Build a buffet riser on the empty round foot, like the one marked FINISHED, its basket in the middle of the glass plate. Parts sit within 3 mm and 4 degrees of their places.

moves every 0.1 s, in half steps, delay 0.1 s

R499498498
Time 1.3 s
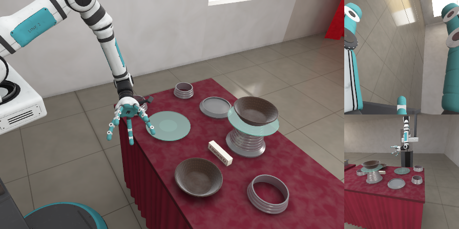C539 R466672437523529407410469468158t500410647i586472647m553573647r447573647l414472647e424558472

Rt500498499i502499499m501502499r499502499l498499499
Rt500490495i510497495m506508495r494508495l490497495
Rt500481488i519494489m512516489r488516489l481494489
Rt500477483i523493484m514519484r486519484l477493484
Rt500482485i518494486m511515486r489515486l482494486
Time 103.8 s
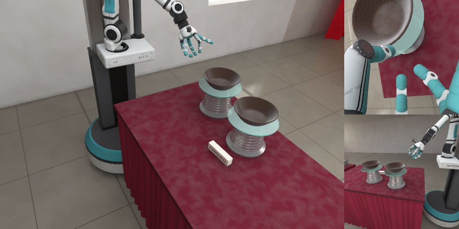C539 R538659587547576455444565552041t500471647i613464629m517523647r483523647l387463629e420565636

hold
hold
hold
hold
hold
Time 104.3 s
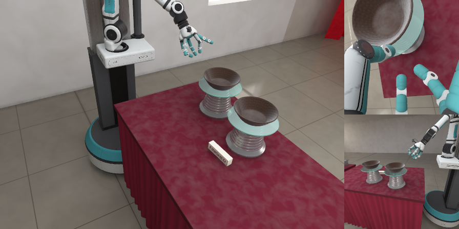C539 R538659587547576455444565552041t500471647i613464629m517523647r483523647l387463629e420565636

done
